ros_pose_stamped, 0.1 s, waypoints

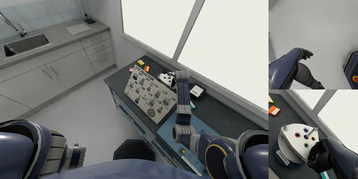R 571 -293 983, 0 0 -100, 87 -50 0, 17, tips 15 31 124, 23 63 126, 6 63 125, -10 43 56, -22 42 51. L 29 467 594, -38 -44 -81, -38 -72 57, 96, tips 15 12 123, 21 -106 124, 4 -106 125, -13 -107 122, -28 -104 102. Base. Camera 105 4 1571, 57 2 -82, 4 -100 0
right_pose: {position: {x: 0.5709, y: -0.2926, z: 0.9826}, orientation: {x: -0.866, y: -0.500, z: 0.000, w: 0.001}}
right_gripper: {position: 0.0175}
right_thumb: {thumb_x: 0.0153, thumb_y: 0.0305, thumb_z: 0.1243}
right_index: {index_x: 0.0232, index_y: 0.0626, index_z: 0.1255}
right_middle: {middle_x: 0.0058, middle_y: 0.0633, middle_z: 0.1249}
right_ring: {ring_x: -0.0102, ring_y: 0.0430, ring_z: 0.0561}
right_little: {little_x: -0.0218, little_y: 0.0416, little_z: 0.0512}
left_pose: {position: {x: 0.0291, y: 0.4675, z: 0.5940}, orientation: {x: 0.919, y: -0.248, z: -0.134, w: 0.276}}
left_gripper: {position: 0.0960}
left_thumb: {thumb_x: 0.0151, thumb_y: 0.0120, thumb_z: 0.1231}
left_index: {index_x: 0.0211, index_y: -0.1057, index_z: 0.1242}
left_middle: {middle_x: 0.0040, middle_y: -0.1062, middle_z: 0.1253}
left_ring: {ring_x: -0.0125, ring_y: -0.1069, ring_z: 0.1215}
left_little: {little_x: -0.0281, little_y: -0.1044, little_z: 0.1022}
base: {forward: 0.0000, left: 0.0000, turn_left: 0.000}

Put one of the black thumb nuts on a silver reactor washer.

right_pose: {position: {x: 0.5702, y: -0.2944, z: 0.9840}, orientation: {x: -0.984, y: -0.176, z: -0.001, w: -0.001}}
right_gripper: {position: 0.0034}
right_thumb: {thumb_x: 0.0172, thumb_y: 0.0454, thumb_z: 0.1193}
right_index: {index_x: 0.0222, index_y: 0.0516, index_z: 0.1215}
right_middle: {middle_x: 0.0058, middle_y: 0.0563, middle_z: 0.1218}
right_ring: {ring_x: -0.0106, ring_y: 0.0425, ring_z: 0.0556}
right_little: {little_x: -0.0210, little_y: 0.0403, little_z: 0.0526}
left_pose: {position: {x: 0.0289, y: 0.4680, z: 0.5942}, orientation: {x: 0.919, y: -0.245, z: -0.135, w: 0.279}}
base: {forward: -0.0001, left: 0.0000, turn_left: 0.000}
